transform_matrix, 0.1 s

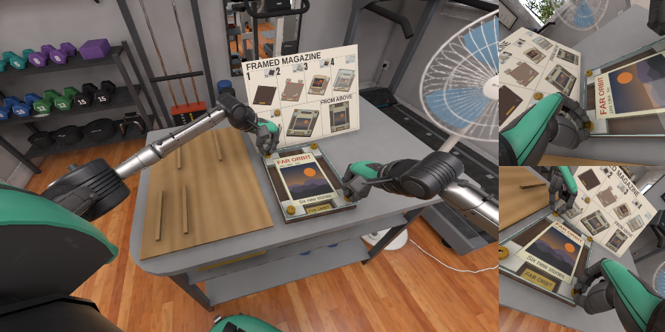R 512 -53 854, 1 1 -100, 85 52 1, 5, tips 15 36 125, 23 55 125, 7 57 125, -10 40 66, -21 39 60. L 588 214 853, 1 0 -100, -89 46 -1, 8, tips 14 -34 125, 24 -59 126, 6 -56 125, -10 -40 66, -22 -39 60. Base. Head 25 40. Camera 123 36 1302, 61 32 -72, 42 -90 -5
right matrix: -0.524 0.851 0.011 0.512 0.851 0.524 0.006 -0.053 0.000 0.012 -1.000 0.854; gripper: 0.005; thumb: 0.015 0.036 0.125; index: 0.023 0.055 0.125; middle: 0.007 0.057 0.125; ring: -0.010 0.040 0.066; little: -0.021 0.039 0.060
left matrix: -0.464 -0.886 0.012 0.588 -0.886 0.464 0.002 0.214 -0.008 -0.009 -1.000 0.853; gripper: 0.008; thumb: 0.014 -0.034 0.125; index: 0.024 -0.059 0.126; middle: 0.006 -0.056 0.125; ring: -0.010 -0.040 0.066; little: -0.022 -0.039 0.060
base: 0.000 0.000 0.000
head: 0.440 0.703

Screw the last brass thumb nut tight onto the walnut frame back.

right matrix: -0.089 0.996 -0.005 0.513 0.996 0.089 -0.003 -0.054 -0.003 -0.005 -1.000 0.838; gripper: 0.014; thumb: 0.015 0.035 0.124; index: 0.026 0.070 0.129; middle: 0.007 0.061 0.127; ring: -0.010 0.040 0.067
left matrix: -0.805 -0.593 0.001 0.588 -0.593 0.805 0.004 0.215 -0.003 0.002 -1.000 0.840; thumb: 0.015 -0.036 0.125; index: 0.023 -0.055 0.125; middle: 0.007 -0.063 0.129; ring: -0.010 -0.041 0.066; little: -0.021 -0.039 0.060
